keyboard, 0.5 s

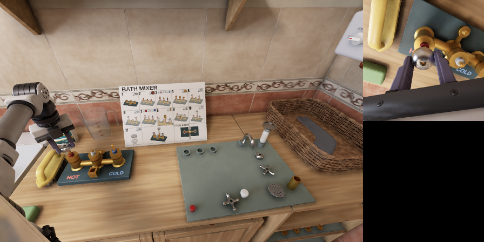R -443 446 422, 0 100 0, 73 0 68, 36. Base. Head 28 37. Camera 1474, 0 61 80, 100 0 0

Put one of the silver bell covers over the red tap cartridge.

> d1 f7 w2 x35
